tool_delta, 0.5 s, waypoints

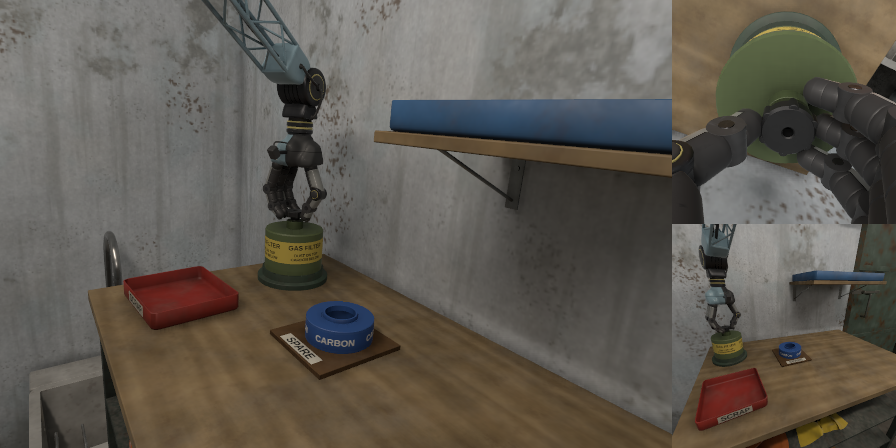R -81 210 962, 0 100 -1, -83 0 56, 38, tips 0 -29 175, 30 23 176, 0 33 178, -30 23 176. Camera 379, 2 24 97, 100 -6 0

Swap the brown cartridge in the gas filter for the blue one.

R498501500500501389486t500507498i500501500m500488497r500500500
